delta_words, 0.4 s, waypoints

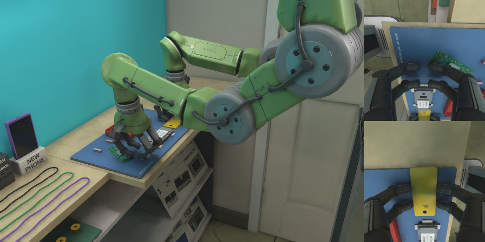R -27 469 976, 0 100 0, 90 0 -43, 46, tips 18 -31 131, 18 31 131, -18 31 131, -18 -30 131. L -127 460 758, 8 98 16, -90 0 43, 13, tips 18 15 131, 18 -15 131, -18 -15 131, -18 15 131. Camera 1325, -1 43 90, 100 2 0

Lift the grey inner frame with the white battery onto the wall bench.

R up 4 tipaway 0 open 7t500496504i500505505m500505505r500495505 L right 0 open 1t500500500i500500500m500500500r500500500
